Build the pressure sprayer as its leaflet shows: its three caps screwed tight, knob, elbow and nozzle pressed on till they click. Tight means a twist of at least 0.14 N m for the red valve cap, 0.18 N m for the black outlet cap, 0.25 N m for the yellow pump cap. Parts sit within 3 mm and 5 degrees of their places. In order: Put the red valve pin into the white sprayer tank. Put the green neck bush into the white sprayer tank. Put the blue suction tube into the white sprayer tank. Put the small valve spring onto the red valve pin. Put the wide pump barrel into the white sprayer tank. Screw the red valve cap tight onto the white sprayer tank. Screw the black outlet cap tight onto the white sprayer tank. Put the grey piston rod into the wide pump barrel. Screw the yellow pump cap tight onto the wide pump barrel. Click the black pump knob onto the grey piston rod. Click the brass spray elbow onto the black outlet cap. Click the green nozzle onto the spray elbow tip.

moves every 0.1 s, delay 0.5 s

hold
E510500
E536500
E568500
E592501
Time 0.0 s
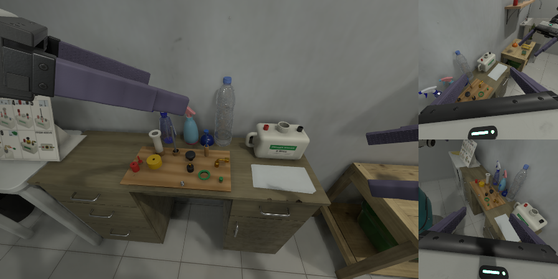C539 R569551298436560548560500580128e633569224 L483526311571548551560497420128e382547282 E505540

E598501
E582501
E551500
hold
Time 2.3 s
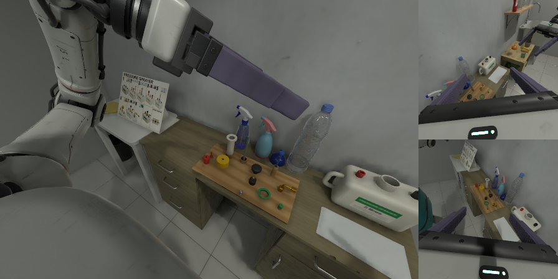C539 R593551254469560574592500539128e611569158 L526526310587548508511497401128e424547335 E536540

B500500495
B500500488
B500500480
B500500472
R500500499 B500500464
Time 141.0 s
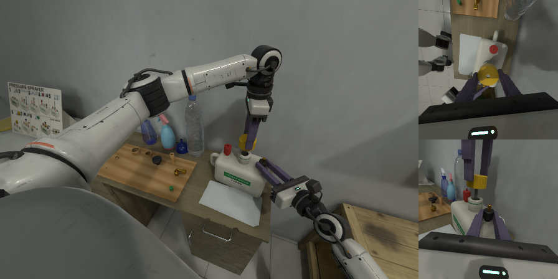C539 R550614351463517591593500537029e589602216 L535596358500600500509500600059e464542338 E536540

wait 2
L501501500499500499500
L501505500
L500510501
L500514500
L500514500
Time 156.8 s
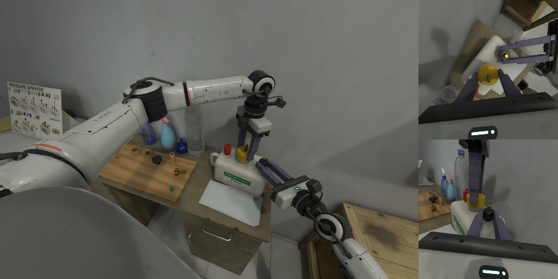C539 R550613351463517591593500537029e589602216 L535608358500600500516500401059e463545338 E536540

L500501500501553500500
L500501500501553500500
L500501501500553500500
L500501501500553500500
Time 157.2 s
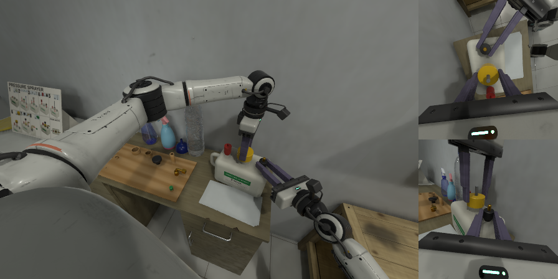C539 R550613351463517591593500537029e589602216 L535608358500600501439500421059e463544338 E536540

L500501500500553500500
L500501500500553500500
L500501500500554500500
L500501500500554500500
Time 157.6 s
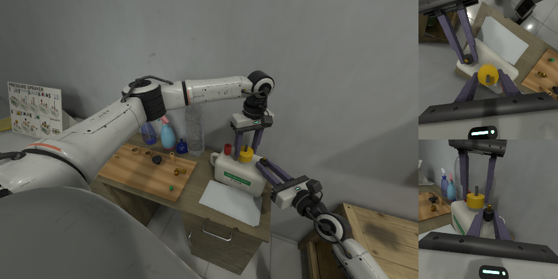C539 R550613351463517591593500537029e589602216 L535608358501600501402501480059e462544338 E536540

L500501500500541500500
L500501500500519500500
hold
hold
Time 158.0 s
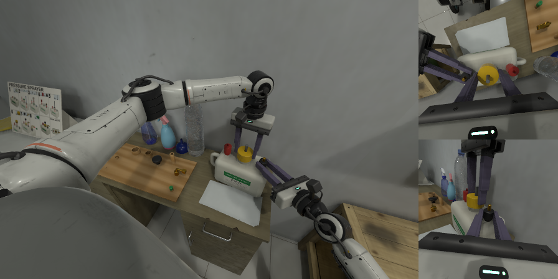C539 R550613351463517591593500537029e589602216 L535609358501600500425500566059e463544338 E536540

L500501500500500500510
hold
hold
hold
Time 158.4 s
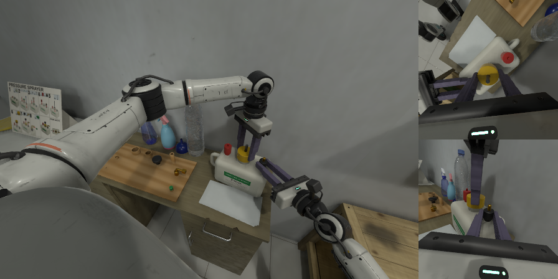C539 R550613351463517591593500537029e589602216 L535609358501600500455500589059e463544338 E536540

L501500500500496499500
L500499500500477499500
L500499500500457500500
L500499500500449500500
L500500500500448500500
L499500501500447500500e500497500
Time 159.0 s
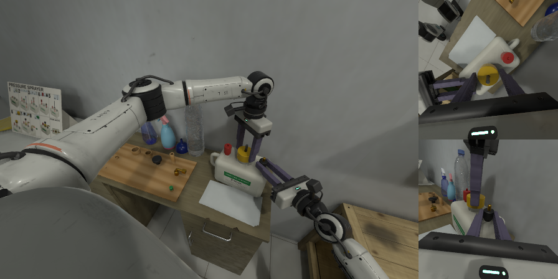C539 R550613351463517591593500537029e589602216 L535609358501600500454501589069e462544338 E536540

L500500501500447500500
L500500500500447500500
L500500499500447500500
L500500500500448499500
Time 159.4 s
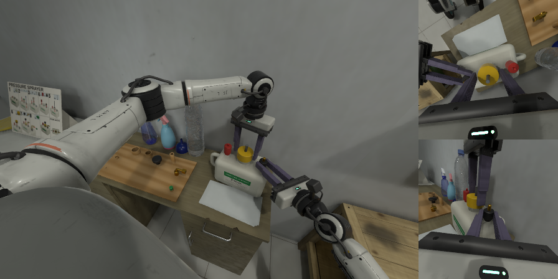C539 R550613351463517591593500537029e589602216 L535609358501600501410501544069e462544338 E536540

L500500500500448499500
L499500500500447500500
L500500499500447500500
L500500499500448500500
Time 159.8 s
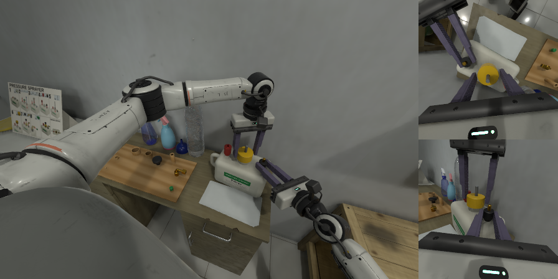C539 R550614351463517591593500537029e589601216 L535610358500600501403500474069e463544338 E536540

L500500500500448500500
L500500500500447499500
L500500500500447499500
L500500500500447500500
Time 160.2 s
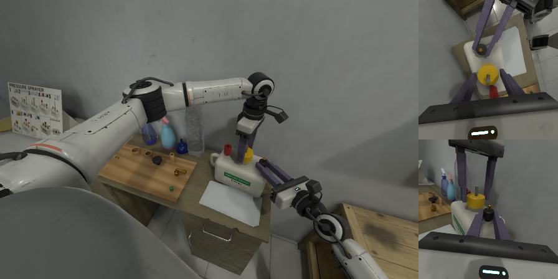C539 R550614351463517591593500537029e589601216 L535609358500600501452501412069e463545338 E536540

L500500499500447500500
L500500500500448500500
L500500501500448500500
L501500500500447500500
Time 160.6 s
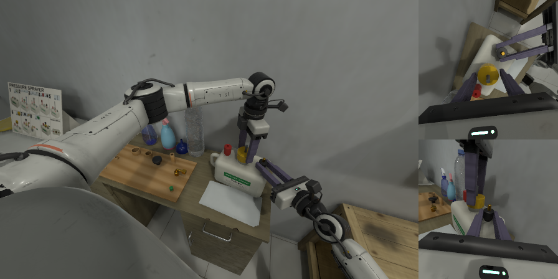C539 R550614351463517591593500537029e589601216 L535609358500600501540501409069e463546338 E536540

L501500500500447500500
L500500500500447500500
L500500500500451500500
L500500500500470500500
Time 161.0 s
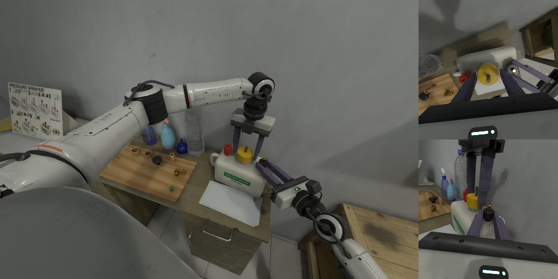C539 R550614351463517591593500537029e589601216 L535609358499600500594501466069e463547338 E536540

hold
L500500500500499500500
hold
L500500500500500500460
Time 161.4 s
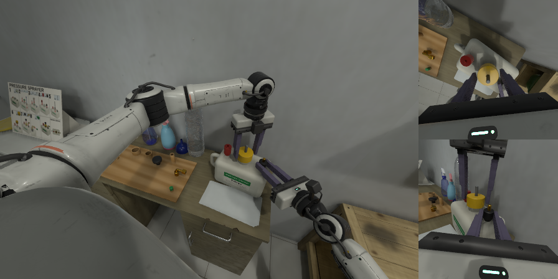C539 R550614351463517591593500537029e589601216 L535609358500600499593500536069e463548338 E536540

L500500500500500500460
L500500500500500500460
hold
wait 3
L500500500500500500460
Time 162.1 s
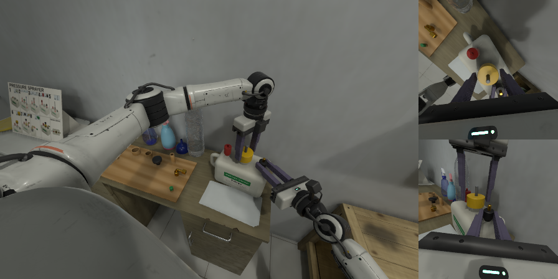C539 R550614351463517591593500537029e589601216 L535609358500600499580500560069e463548338 E536540

L500500500500504500490
L500500500500524500490
L499500500500544500490
L499500500500553500500
L499500500500555500500
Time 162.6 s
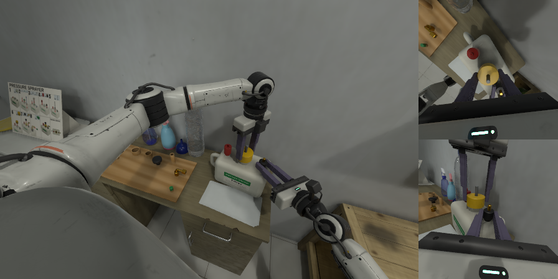C539 R550614351463517591593500537029e589601216 L535609358500600499580500560059e463548338 E536540

L500500500500555500500
L500500500500555500500
L500501500500555500500
L500501500500554500500
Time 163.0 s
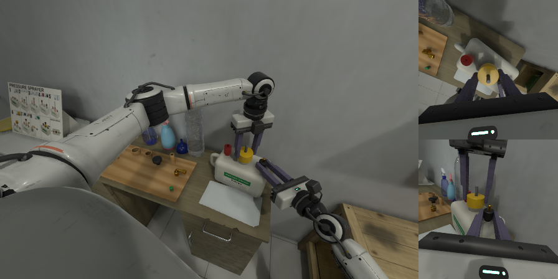C539 R550614351463517591593500537029e589601216 L535609358500600499600500508059e463547338 E536540

L500501500500554500500
L500501500500555500500
L500501500500555500500
L500501500500555500500
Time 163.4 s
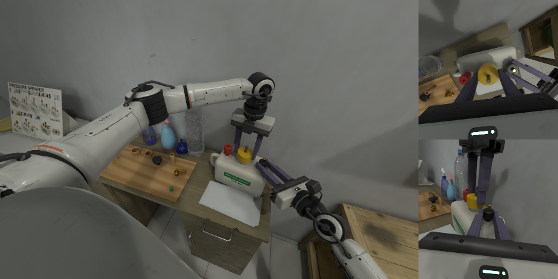C539 R550614351463517591593500537029e589602216 L535610358499600500572500430059e463547338 E536540

L500501500500555500500
L500501500500555500500
L500501500500555500500
L500501500500555500500
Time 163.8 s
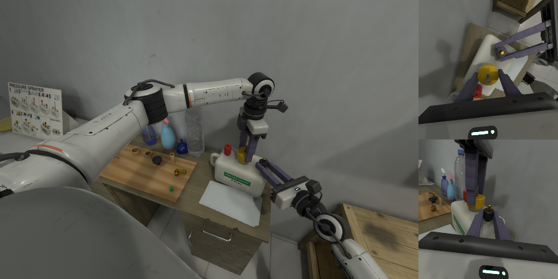C539 R550614351463517591593500537029e589601216 L535610358499600500507500400059e463546338 E536540

L500501500500555500500
L500501500500553500500
L500501500500543500500
L500501500500532500500
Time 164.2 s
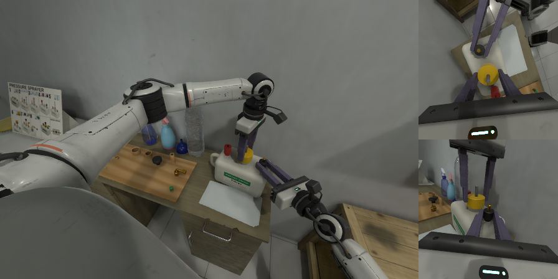C539 R550614351463517591593500537029e589602216 L535610358500600501430500429059e463545338 E536540

L500501500500528500500
L500501500500525500500
L500501500500515500500
hold
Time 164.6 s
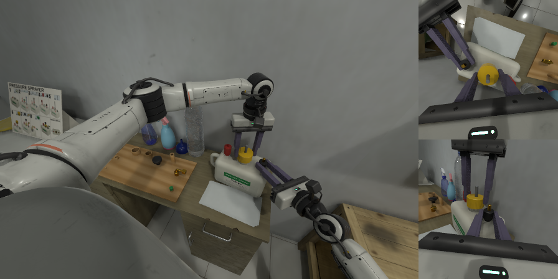C539 R550614351463517591593500537029e589602216 L535610358500600500400500508059e463545338 E536540

hold
hold
Le499508499
Le500518498
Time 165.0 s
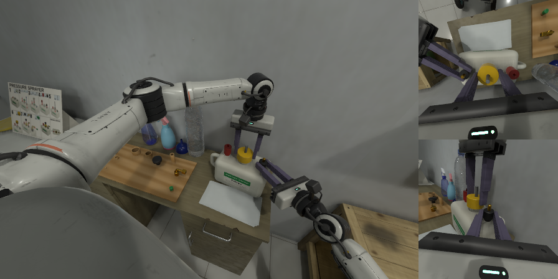C539 R550614351463517591593500537029e589602216 L535610358500600500408500540059e463545338 E536540

Le501523497
Le502523496
Le503523495
Le505523494
Le507527492
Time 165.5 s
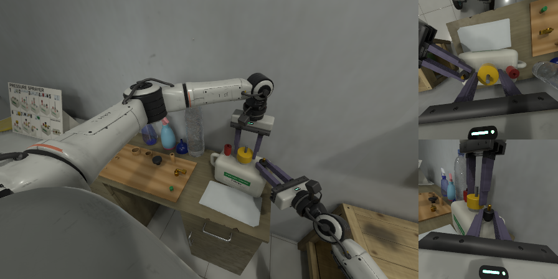C539 R550614351463517591593500537029e589602216 L535610358501600500409500541059e463546338 E536540

L500501500500501500500e507524491
Le508521491
Le507517492
hold
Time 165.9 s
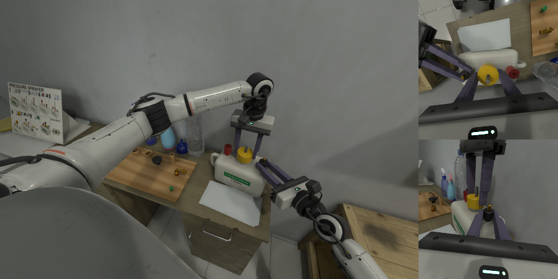C539 R550614351463517591593500537029e589602216 L535610358501600500409500541059e465558336 E536540

hold
L500501500500501500510
L500501500500501500509
hold
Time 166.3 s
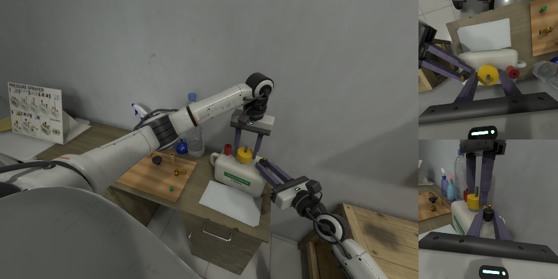C539 R550614351463517591593500537029e589602216 L535610358501600500409500542059e469566332 E536540

L500500500
hold
L500493500
L500483500e498487505
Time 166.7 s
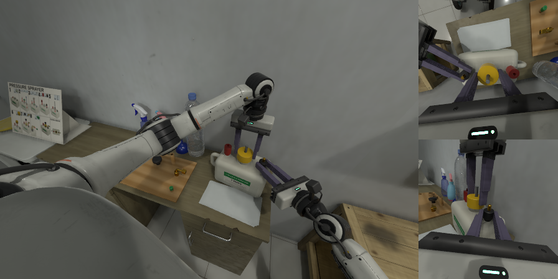C539 R550614351463517591593500537029e589602216 L535610358501600500409500542059e469567332 E536540

L494474496499495498500e487482509
L485467490497487495500e472480512
L473471485495477492500e453482512
L464482482493469490500e436491507
